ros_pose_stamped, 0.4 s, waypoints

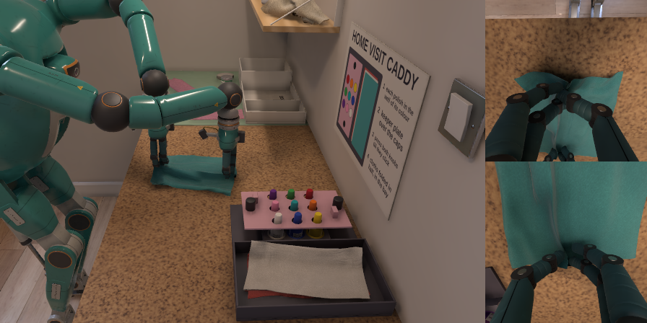R 630 -178 799, -1 -3 -100, 14 99 -3, 8, tips 0 -11 145, 12 17 148, -12 12 147. L 439 -154 822, 1 -2 -100, 5 100 -2, 0, tips 0 -4 141, 12 -13 144, -12 6 143. Base. Camera 601 -1125 1411, 6 85 -52, 100 -6 3
right_pose: {position: {x: 0.6295, y: -0.1781, z: 0.7991}, orientation: {x: -0.072, y: -0.997, z: 0.013, w: 0.003}}
right_gripper: {position: 0.0077}
right_thumb: {thumb_x: 0.0000, thumb_y: -0.0108, thumb_z: 0.1455}
right_index: {index_x: 0.0115, index_y: 0.0165, index_z: 0.1481}
right_middle: {middle_x: -0.0115, middle_y: 0.0115, middle_z: 0.1468}
left_pose: {position: {x: 0.4390, y: -0.1543, z: 0.8225}, orientation: {x: 0.027, y: 1.000, z: -0.011, w: 0.003}}
left_gripper: {position: 0.0000}
left_thumb: {thumb_x: 0.0000, thumb_y: -0.0038, thumb_z: 0.1409}
left_index: {index_x: 0.0115, index_y: -0.0129, index_z: 0.1437}
left_middle: {middle_x: -0.0115, middle_y: 0.0064, middle_z: 0.1430}
base: {forward: 0.0000, left: 0.0000, turn_left: 0.000}

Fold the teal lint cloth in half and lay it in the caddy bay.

right_pose: {position: {x: 0.6288, y: -0.1827, z: 0.7958}, orientation: {x: -0.073, y: -0.997, z: 0.017, w: 0.003}}
right_gripper: {position: 0.0050}
right_thumb: {thumb_x: 0.0000, thumb_y: -0.0103, thumb_z: 0.1451}
right_index: {index_x: 0.0115, index_y: 0.0115, index_z: 0.1470}
right_middle: {middle_x: -0.0115, middle_y: 0.0117, middle_z: 0.1468}
left_pose: {position: {x: 0.4394, y: -0.1546, z: 0.8222}, orientation: {x: 0.027, y: 1.000, z: -0.006, w: 0.005}}
left_gripper: {position: 0.0007}
left_thumb: {thumb_x: 0.0000, thumb_y: -0.0223, thumb_z: 0.1276}
left_index: {index_x: 0.0115, index_y: 0.0015, index_z: 0.1374}
left_middle: {middle_x: -0.0115, middle_y: 0.0226, middle_z: 0.1324}
base: {forward: 0.0000, left: 0.0006, turn_left: 0.000}
